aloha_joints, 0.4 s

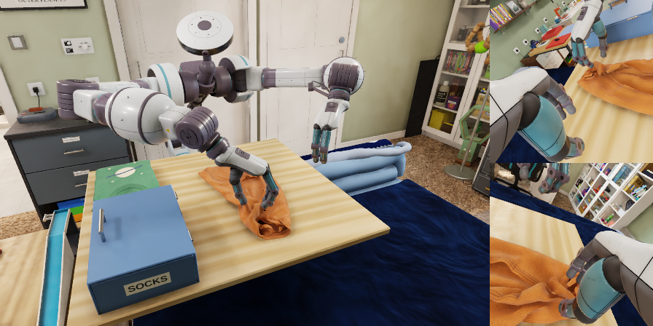R joints -36 131 72 86 113 -45 -18, 889 -220 936, 7 6 -100, 67 73 9, 41, tips 22 27 153, 30 88 155, 5 88 154. L joints 131 38 -82 86 98 -59 -7, 867 46 993, 5 -8 -100, -57 82 -9, 45, tips 21 -25 153, 30 -91 154, 6 -91 154. Torso joints 269. Base. Camera 1467 -595 1407, -76 46 -46, 53 85 -2
[2.294, 0.656, -1.425, 1.507, 1.714, -1.037, -0.118, 0.38, 0.021, -0.025, 0.153, 0.030, -0.091, 0.154, 0.006, -0.091, 0.154, -0.625, 2.281, 1.258, 1.497, 1.978, -0.791, -0.319, 0.34, 0.022, 0.027, 0.153, 0.030, 0.088, 0.155, 0.005, 0.088, 0.154, 0.269, 0.000, 0.000, 0.000]

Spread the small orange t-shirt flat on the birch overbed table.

[2.294, 0.657, -1.425, 1.508, 1.714, -1.037, -0.118, 0.38, 0.022, -0.025, 0.153, 0.029, -0.090, 0.155, 0.006, -0.092, 0.154, -0.532, 2.260, 1.211, 1.536, 1.910, -0.796, -0.149, 0.34, 0.022, 0.028, 0.153, 0.030, 0.088, 0.155, 0.006, 0.088, 0.154, 0.269, 0.000, 0.000, 0.000]
